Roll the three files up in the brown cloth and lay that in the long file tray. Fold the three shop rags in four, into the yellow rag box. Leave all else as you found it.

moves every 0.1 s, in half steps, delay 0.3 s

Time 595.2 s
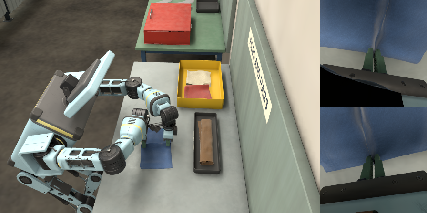C541 R480818534504600500496500400007e453759461 L511816532497600500503500600005e467768594

hold
hold
hold
hold
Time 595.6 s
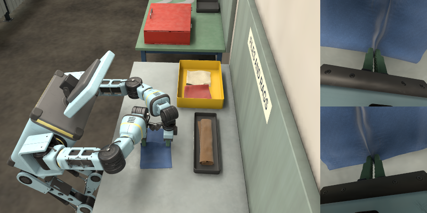C541 R480816534503600500496500400007e453758461 L511816532497600500503500600005e467768594

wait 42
R500490500 L500490500500502500500
R500480500 L500480500
R500474500 L500474500
R502474500500502500500e495478503 L498474500500502500500
R502474500e495478505 L498472500
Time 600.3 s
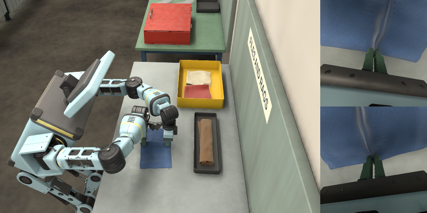C541 R480814534503600500496500400007e452758461 L511814532497600500504500600005e467767594

R500470500e497486503 L500470500
R500468500500498500500 L500466500500498500500
R500468500500494500500 L498466500500494500500
R498464500500492498500 L498466502500492502500
